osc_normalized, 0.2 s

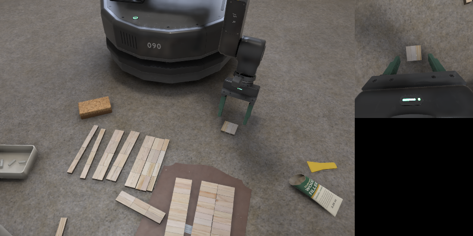R 296 -407 46, -10 -38 -92, -97 23 1, 76. Camera 237 -1070 732, -13 66 -74, 98 20 0

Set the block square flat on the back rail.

[0.000, -0.003, -0.018, 0.000, 0.000, 0.000, -0.38]
